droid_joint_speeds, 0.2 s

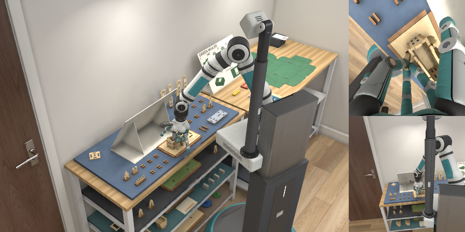R joints -50 19 127 -5 30 126, 345 325 100, 8 3 -100, 31 -95 0, 3, tips 0 -9 146, 94 -31 143, 6 8 147, -6 8 147, -90 -29 145. Torso joints 697. Base. Camera -1073 1237 1461, 69 -43 -58, -54 -84 -1

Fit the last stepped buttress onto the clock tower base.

[0.03, 0.12, -0.03, 0.05, -0.08, -0.06, 1.00, 0.000, 0.000, 0.000, 0.000, 0.000, 0.000, -0.005, -0.003, -0.002, 0.000, 0.000, 0.000, 0.000, 0.000, 0.000, 0.000, 0.000, 0.000, 0.00]
